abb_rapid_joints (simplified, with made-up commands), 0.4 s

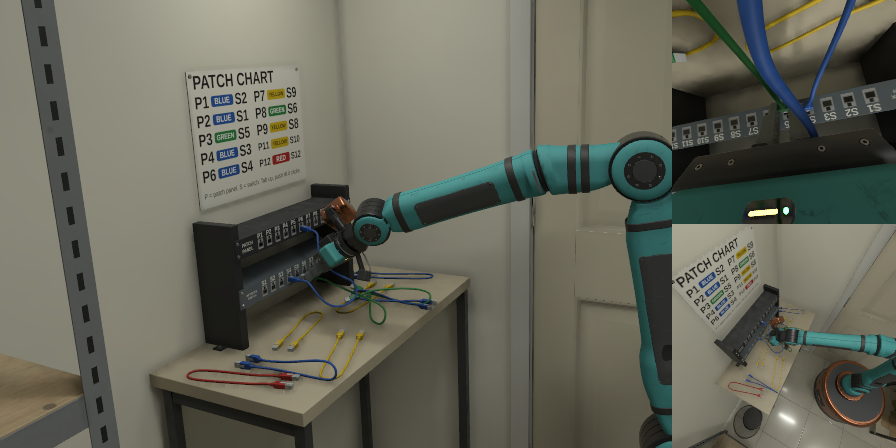R joints -17 4 103 -21 23 26, 832 199 114, 77 8 -63, -11 99 0, 13. Camera -175 1374 599, 60 -76 -23, -79 -61 -6
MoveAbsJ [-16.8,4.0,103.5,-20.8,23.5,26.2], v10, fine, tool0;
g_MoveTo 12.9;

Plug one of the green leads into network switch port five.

MoveAbsJ [-14.4,2.2,102.6,-15.7,25.2,19.4], v80, fine, tool0;
g_MoveTo 0.0;
